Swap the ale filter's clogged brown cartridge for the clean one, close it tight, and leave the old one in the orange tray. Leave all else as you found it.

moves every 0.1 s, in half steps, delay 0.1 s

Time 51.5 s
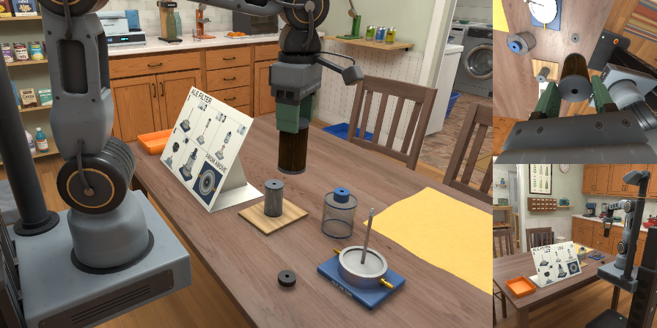C528 R517565402500600500449500414052e433506393

R497498500 B476499561
B473498568
B471498573
R500500500 B471498575
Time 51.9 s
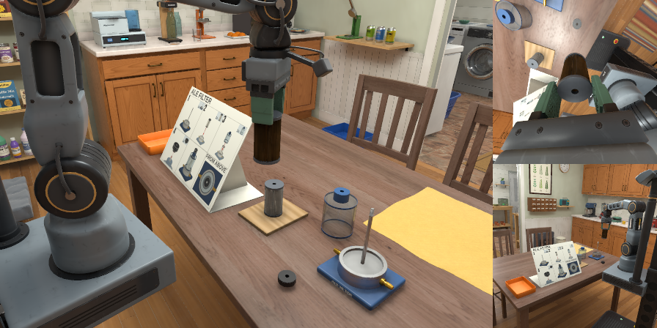C528 R504565413500600500464500407052e423506390

B471498573
B472498570
B475498562
B479498551
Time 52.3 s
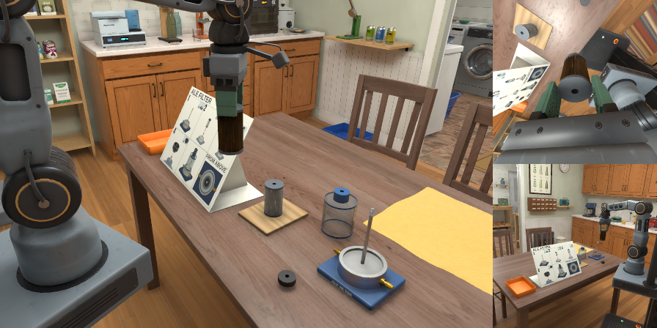C528 R486565423500600500485500401052e412506383

R503500501 B484499539
B490499524
R503500501 B496499510
R502500499 B504499507
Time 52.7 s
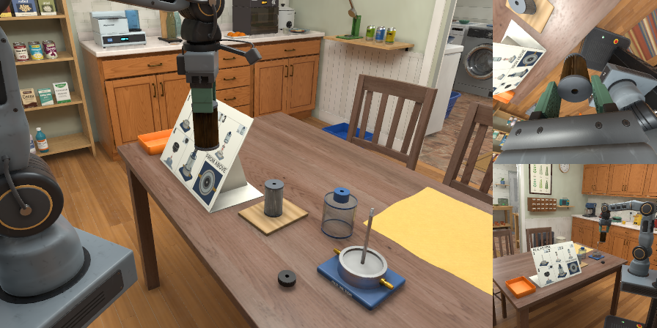C528 R475565427500600500498500400052e406506378

B515499517
R502500504 B526500534
B536501549
R499500503 B545502560
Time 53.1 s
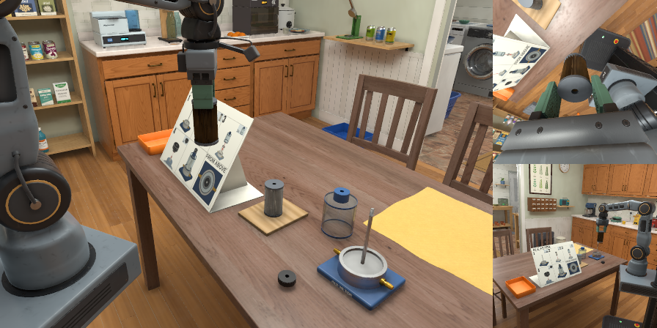C528 R474565436500600500503500400052e408506384

B552503566
R499500502 B557503572
B558504574
B556504573
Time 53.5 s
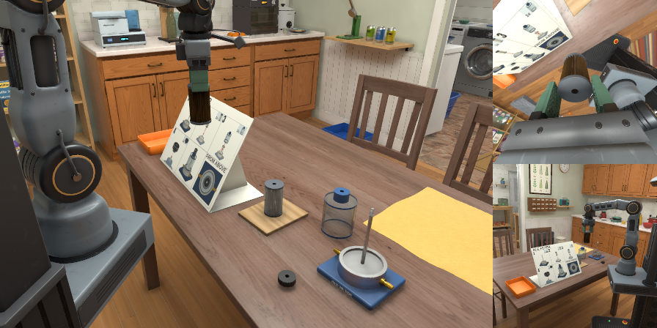C528 R466565471500600500522500403052e412506406

B554503569
B548503559
B540502551
B531502539
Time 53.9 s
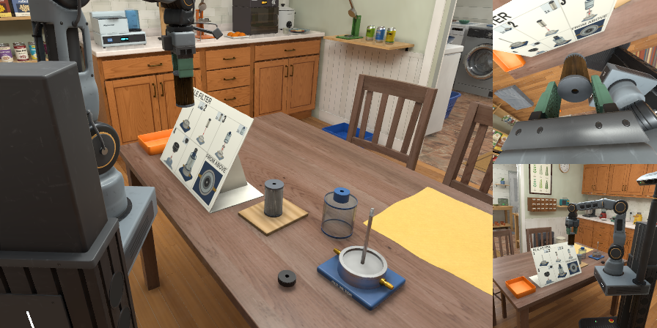C528 R451565505500600500542500409052e411506430

B520501524
B509501510
R502498496
hold
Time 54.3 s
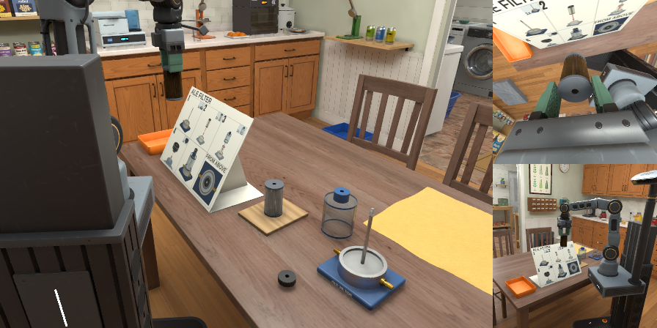C528 R442565518500600500550500413052e409506440

hold
hold
hold
R490508521500496500500 B500500500
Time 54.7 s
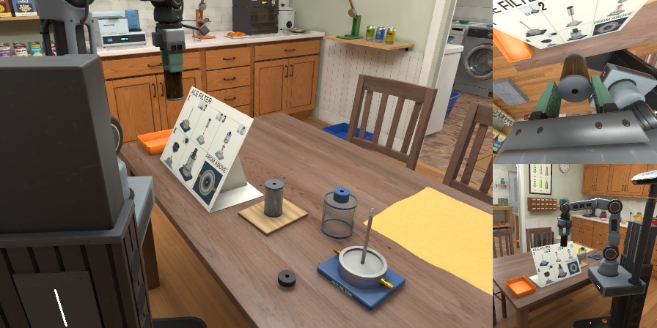C528 R443565517500600500549500413052e409506440

R477520544500492500500
R467530567500490500500
R459536582500486500500
R455540590502484500500
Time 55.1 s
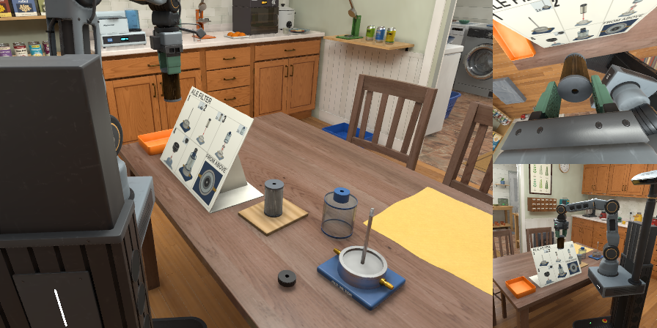C528 R439569526500600500554500416052e411506447

R452540592502486500500
R453538590502486500500
R452540592500484500500
R454542592500484502500
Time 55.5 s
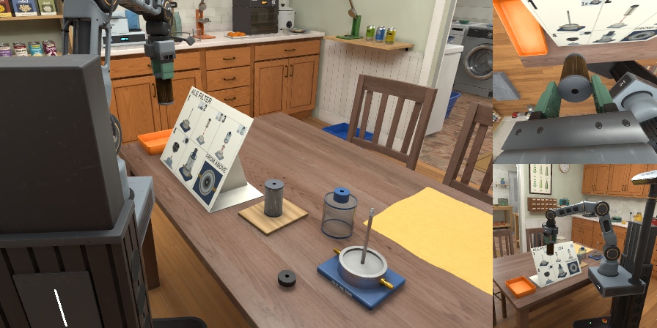C528 R429577546500600500563500422052e413511464

R454542592502484502500
R452540594502484500500
R452542592502484500500
R457552586502486500500
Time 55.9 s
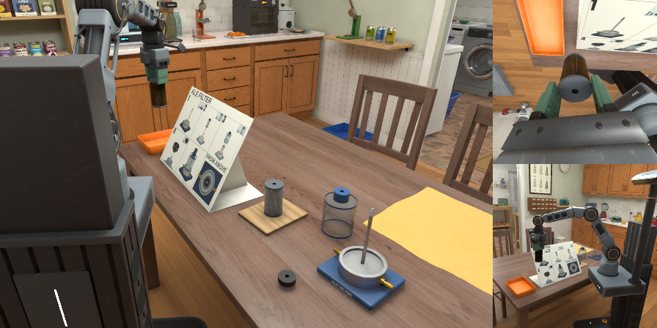C528 R418586566500600499572500431052e411521484

R462564578502488500500
R470580561502490500500
R480592542502492500500
R490598523
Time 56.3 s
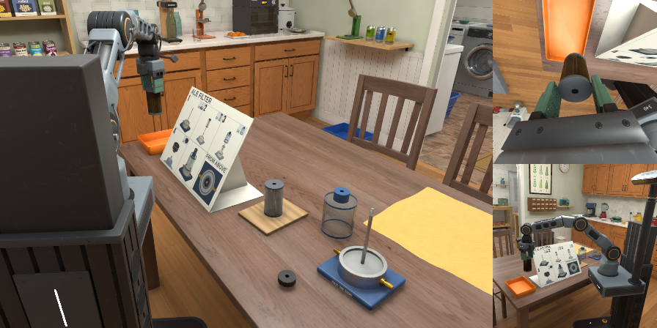C528 R410601583500600500578500438052e408537499

R497598510
R500578502
R500550500500500500500
R500524500
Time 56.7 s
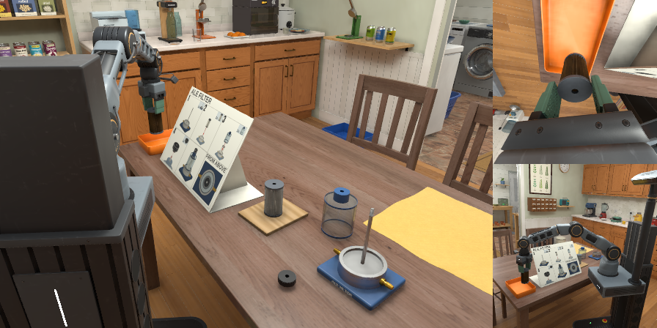C528 R408621586500600500579500439052e408546505

hold
hold
hold
R500518500
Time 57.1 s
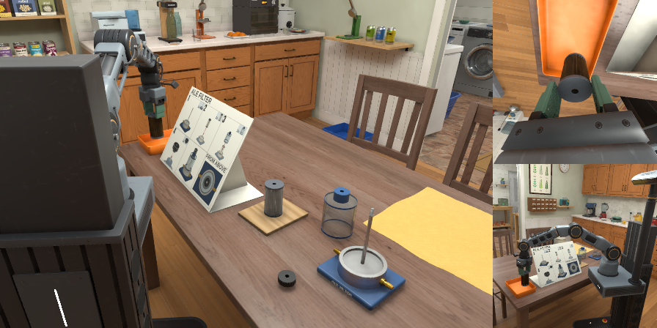C528 R408624586500600500580500439052e408547506

R500540500
R500550500
R500546500
R500536500
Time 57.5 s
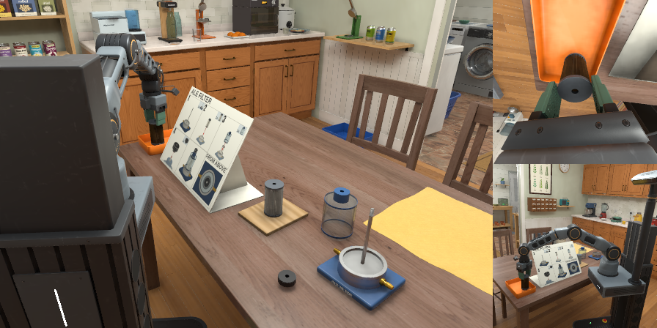C528 R408633586500600500580500439052e408550507

R502524500
R502510500
hold
hold
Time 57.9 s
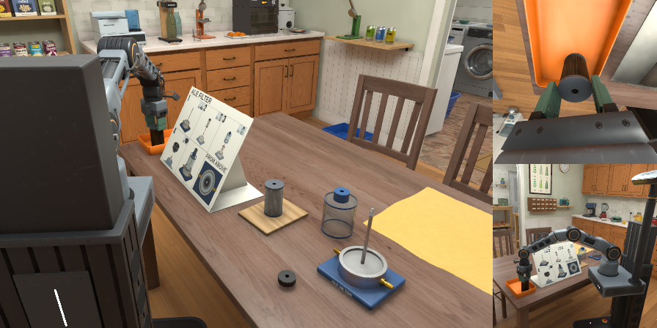C528 R409637586500600500579500439052e408553509

R500504500500500500524
hold
hold
hold
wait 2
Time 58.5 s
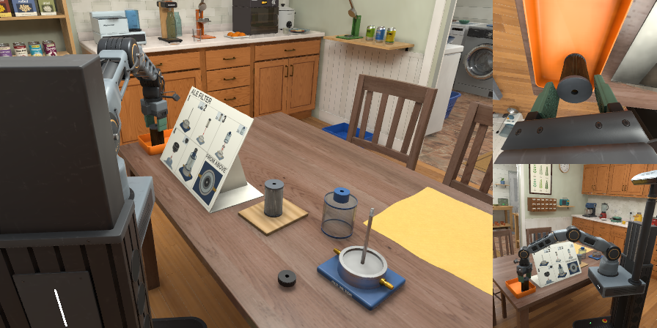C528 R409637586500600500579500439065e408553509

hold
hold
R500488500
R500466498
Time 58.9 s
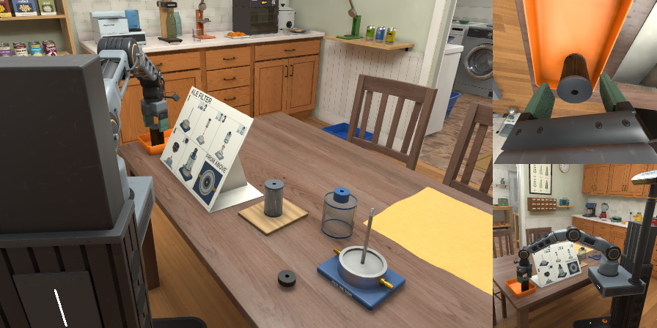C528 R409637586500600500579500439076e408553509

R500440496
R503414492
R510402483500502500500
R517402468500506500500
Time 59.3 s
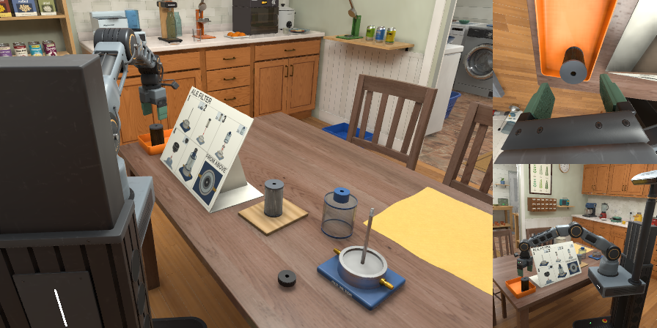C528 R409622585500600500579500439076e408546505

R525412448498510500500
R535420433498512500500
R540432426500512500500
R543438420500512500500
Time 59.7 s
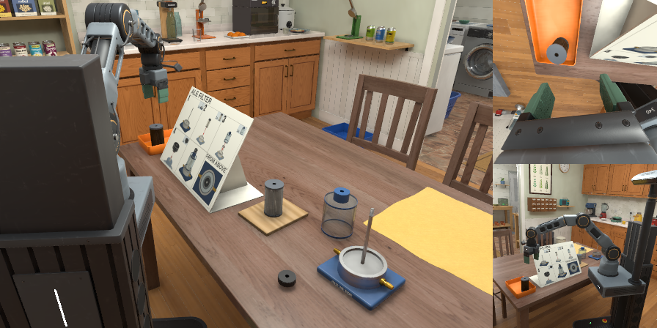C528 R415603573500600501575500433076e410530494

R543440416498514500500
R543442416498514500500
R543442416498514500500
R545442414498514500500
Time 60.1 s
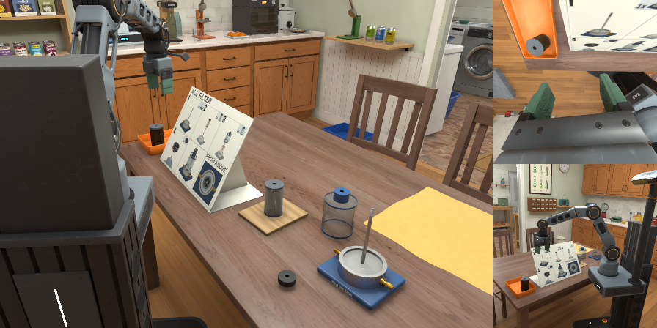C528 R424590555500600501567501426076e413516476

R545442416498514500500
R543442416498514500500
R543442418498514500500
R543444418498514500500
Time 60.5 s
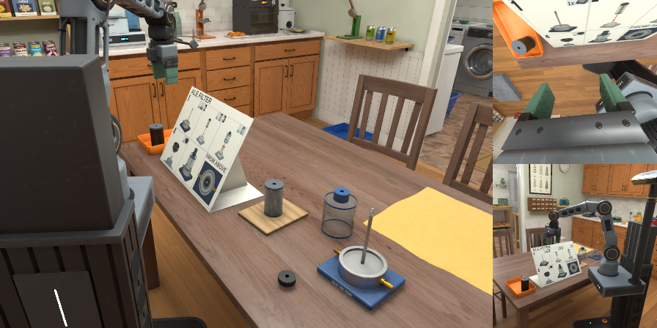C528 R434577536500600500559500419076e413509458

R540454428498512500500
R532468441500510500500
R522490460500508500500
R512514477498504500500
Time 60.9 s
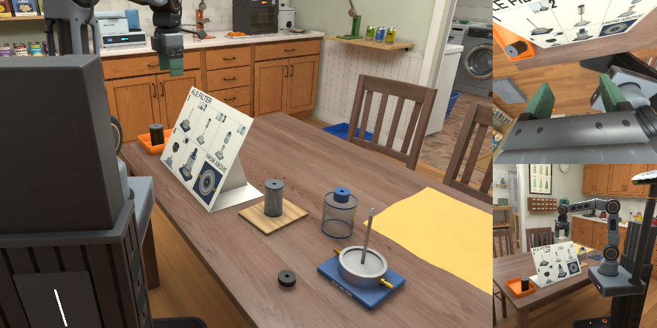C528 R441568521500600501552501414076e411506444

R505522490
R502512496
hold
hold
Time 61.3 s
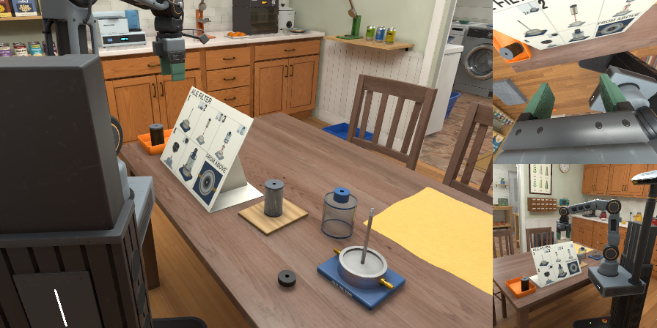C528 R442571519500600500551500414076e410506442

hold
B497500497
B489500487
B478501472
R502498496 B467501457
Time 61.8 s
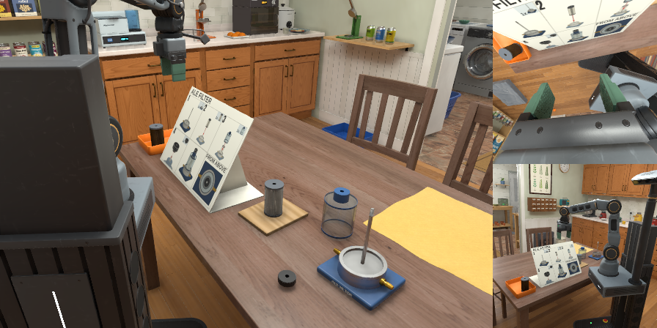C528 R444571517500600500550500413076e410506440

B458502448
R500500498 B450503439
R502500498500502500500 B444503431
B443504430
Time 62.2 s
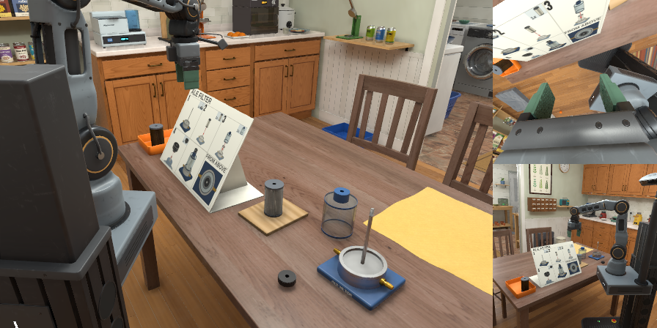C528 R459571492500600500535500406076e413506422

B443504429
B445504433
R498500500 B449503440
B456502448
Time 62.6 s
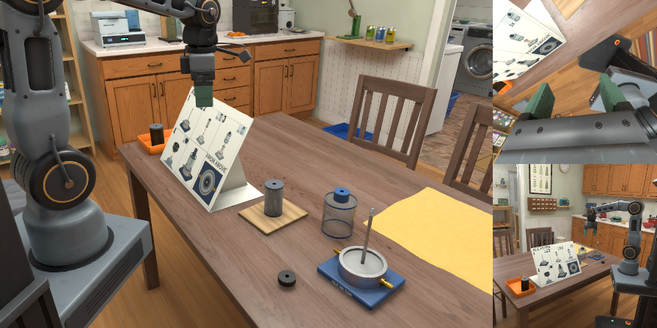C528 R472571454500600500513500401076e412506396

B466502459
B477501471
R500502504 B487501486
R498500505500498500500 B498500493
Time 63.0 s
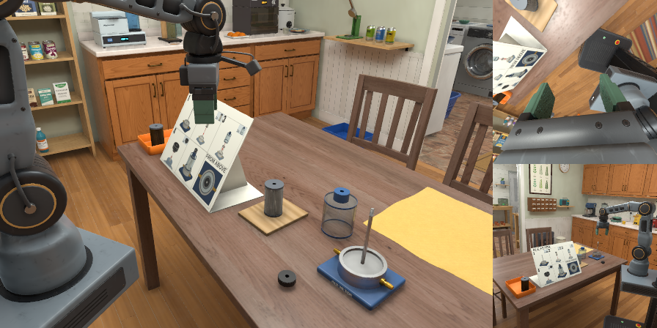C528 R475571430500600500500500400076e409506380

R500500504 B507500485
R503500501 B513500469
B518500454
B523499441
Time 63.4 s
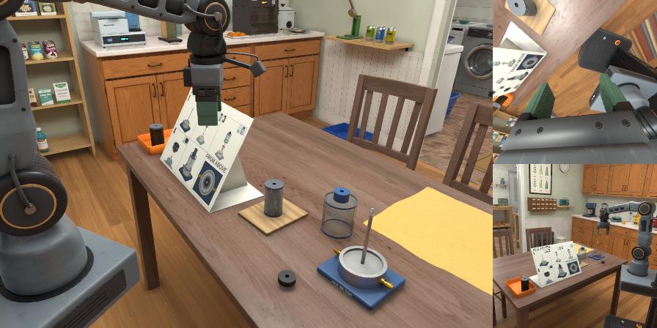C528 R479571428500600500496500400076e410506381

R503502501 B527499432
R502502499500502500500 B529498427
B530498425
B530498427
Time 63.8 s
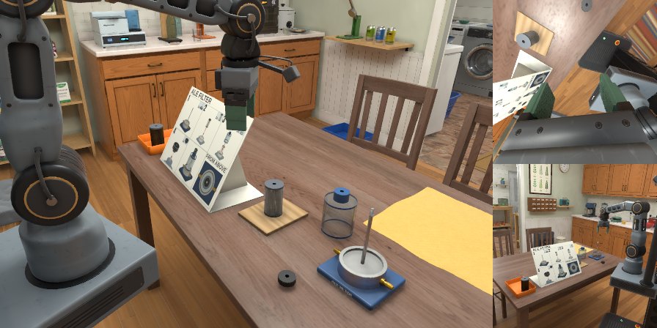C528 R496571421500600500477500403076e419506387

B528498432
B525498438
B521499449
B516499462
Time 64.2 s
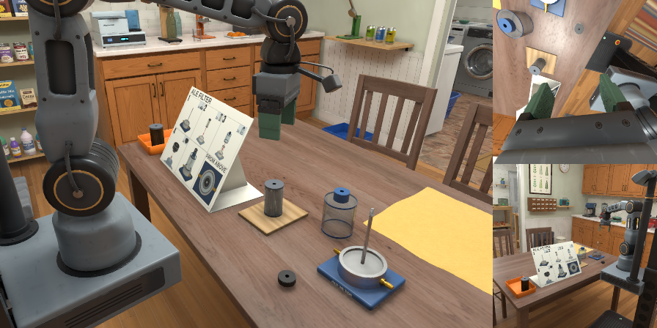C528 R513571409500600500457500410076e431506393

B510499475
R500498500
R499498502500498500500
hold
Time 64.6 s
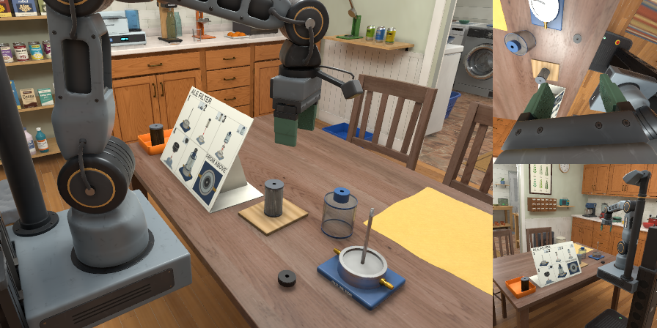C528 R519571404500600500449500414076e435506394

hold
hold
hold
R499510519500494500500 B500500500
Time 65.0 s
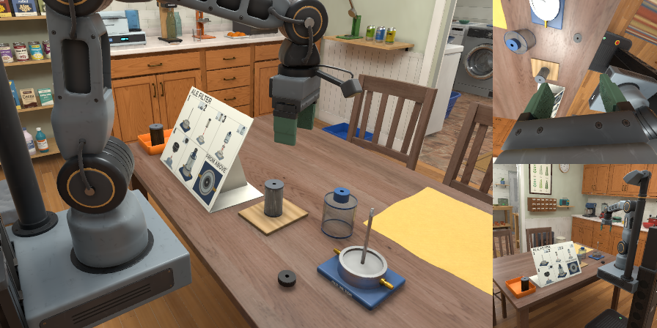C528 R518571404500600500451500413076e435506394

R498524543500488500500
R497536565500484500500
R495544578500480500500
R495548588500476500500
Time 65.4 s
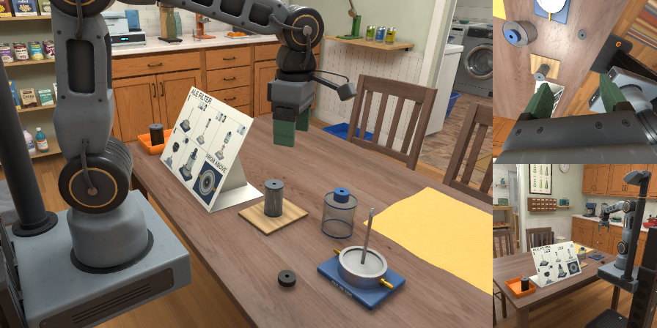C528 R518576413500600500458500409076e437506395

R496548591500476500500
R496550591501476498500
R494550590503476500500
R494550590502476501500
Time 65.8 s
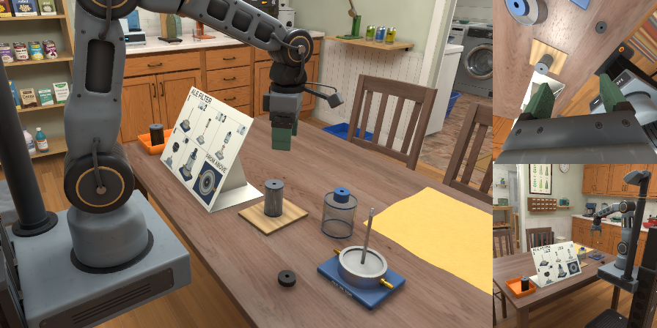C528 R517586432500600499475499403076e444507400

R496550591500476500500
R496552591501478498500
R494558587503478500500
R496570574503480500500
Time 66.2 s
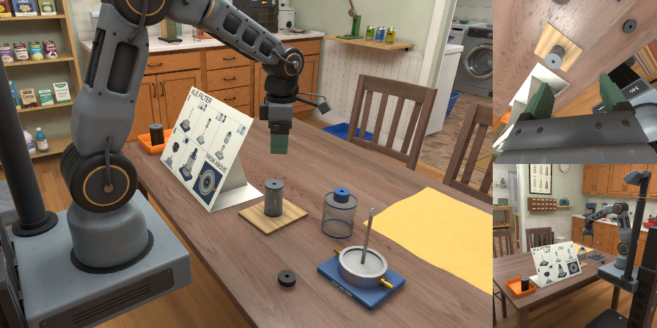C528 R516598452500600499492499400076e453511409

R498580560500484500500
R500584542500488500500
R501584526
R502566511503498500500
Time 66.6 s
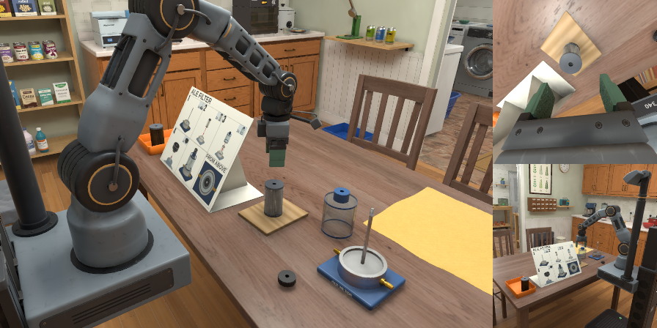C528 R515615466500600499505499400076e461518420

R499548504
R500524500
hold
hold
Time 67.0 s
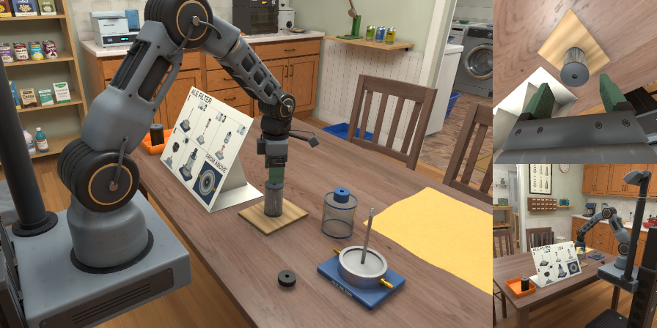C528 R515626467500600500506500400076e465522424

hold
R500518500500500500492
R501538498
R503542500
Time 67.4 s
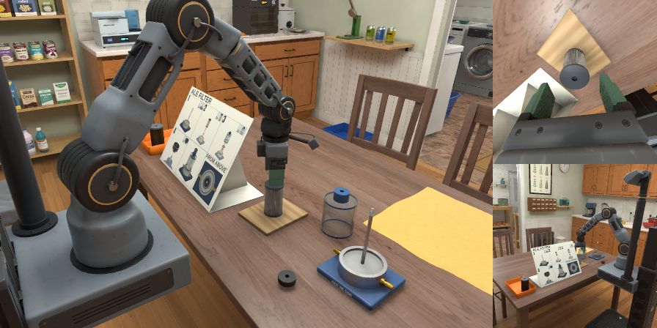C528 R515628467500600500506500400076e466522425

R502534501
R500520500
hold
hold
